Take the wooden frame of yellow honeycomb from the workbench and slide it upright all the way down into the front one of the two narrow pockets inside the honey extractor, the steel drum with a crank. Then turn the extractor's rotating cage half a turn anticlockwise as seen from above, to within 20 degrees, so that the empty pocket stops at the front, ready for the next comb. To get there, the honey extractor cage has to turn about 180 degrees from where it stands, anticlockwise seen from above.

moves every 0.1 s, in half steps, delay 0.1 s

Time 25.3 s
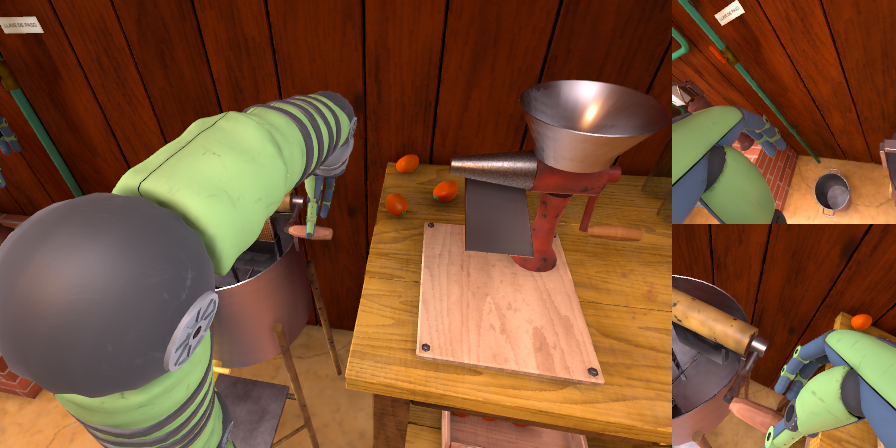C540 R479618389480597486516517597060t515503646i523578644m506579644e465540281 L343583396500600500545500411118t515527641i523390644m506390644e322541282

R511432508
R507450505
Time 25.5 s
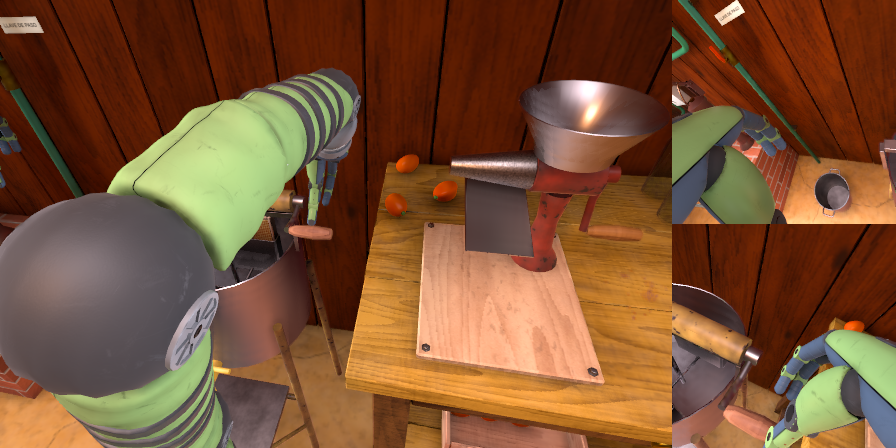C540 R480611390480597486516517597060t515503646i523578644m506579644e465540281 L343583396500600500545500411118t515527641i523390644m506390644e322541282

R504470501
hold
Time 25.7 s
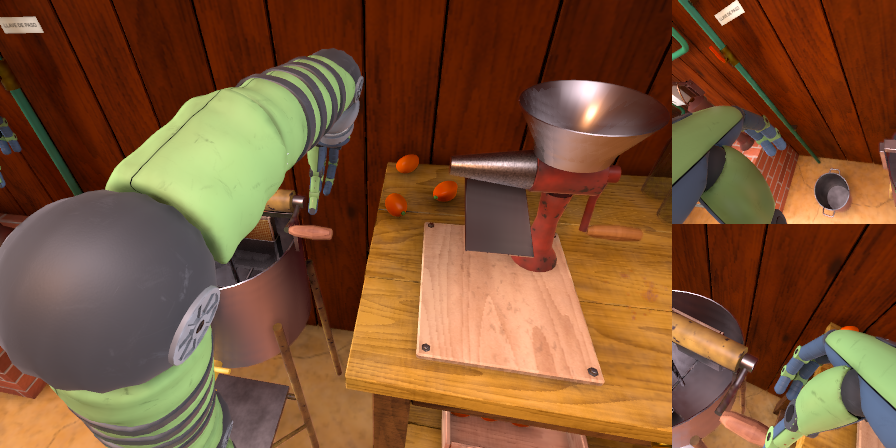C540 R481605391480597486516517597060t515503646i523578644m506579644e465540282 L343583396500600500545500411118t515527641i523390644m506390644e322541282

hold
hold
